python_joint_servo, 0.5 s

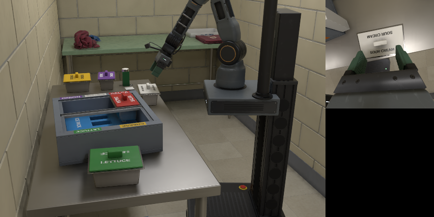R joints 27 12 137 78 19 -110, 432 -124 162, 53 9 -84, 18 -98 0, 74. Torso joints 527. Base. Camera 319 1732 639, 4 -94 -34, -100 -4 -1
arm.servo_j([0.477, 0.210, 2.385, 1.353, 0.338, -1.916])
arm.gripper.move(0.074)
torso.move(0.527)
base.move(0.000, 0.000, 0.000)

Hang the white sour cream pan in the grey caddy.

arm.servo_j([0.453, 0.278, 2.359, 1.484, 0.318, -2.033])
